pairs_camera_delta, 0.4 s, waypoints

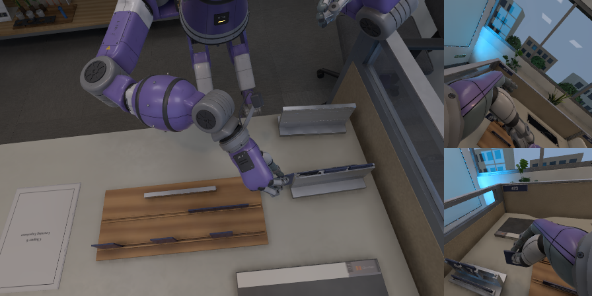R 134 69 578, 66 29 70, 12 87 -47, 0, tips 15 39 124, 24 53 126, 6 55 125, -10 43 56. L 107 -238 373, -72 69 8, -63 -70 35, 96, tips 15 12 123, 21 -106 124, 4 -106 125, -13 -107 122. Base. Camera 729, -7 -47 -88

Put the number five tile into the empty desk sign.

R: position x=+81 y=-37 z=+14 rotation rx=+0.2 ry=+1.7 rz=-1.3 thumb thumb_x=+2 thumb_y=+8 thumb_z=-3 index index_x=-1 index_y=-6 index_z=-2 middle middle_x=+1 middle_y=-3 middle_z=-1 ring ring_x=+0 ring_y=+0 ring_z=+0 | L: position x=+0 y=+0 z=+0 | base forward=+0 left=+0 turn_left=+0.0
